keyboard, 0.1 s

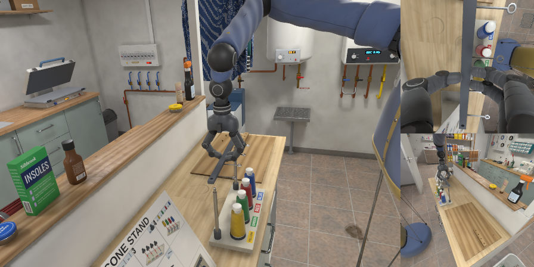R 54 485 893, 1 100 1, 94 -1 -33, 15, tips 0 -22 159, 15 15 160, -15 15 160. Base. Camera 1600, -3 39 92, 100 7 0

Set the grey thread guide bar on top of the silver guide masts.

> f2 x15
